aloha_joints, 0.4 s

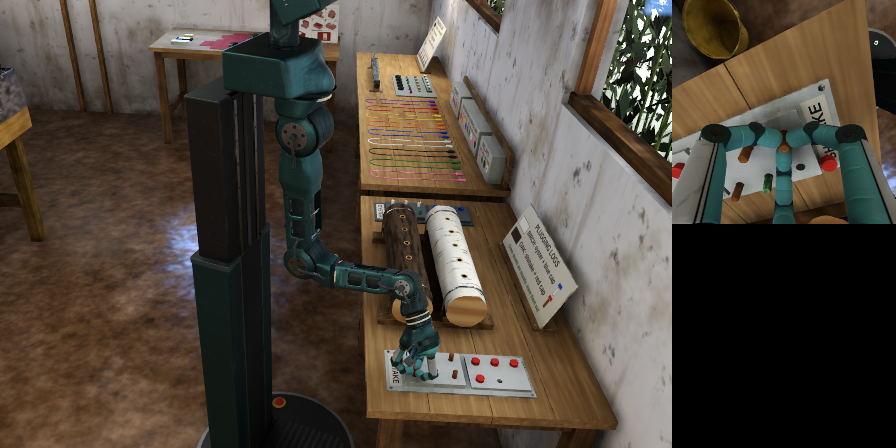R joints 2 -4 102 -22 -64 -145, 412 -51 26, 0 0 -100, -83 56 0, 7, tips 0 -11 135, 10 6 136, -11 6 135. Torso joints 764. Base. Camera 533 -1090 1063, -27 81 -51, 94 35 5
[0.043, -0.078, 1.788, -0.383, -1.116, -2.527, 0.05, 0.000, -0.011, 0.135, 0.010, 0.006, 0.136, -0.011, 0.006, 0.135, 0.764, 0.000, 0.000, 0.000]

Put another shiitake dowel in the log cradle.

[0.016, -0.053, 2.037, -0.356, -1.378, -2.628, 0.00, 0.000, -0.007, 0.133, 0.003, 0.001, 0.130, -0.003, 0.002, 0.130, 0.764, 0.000, 0.000, 0.000]
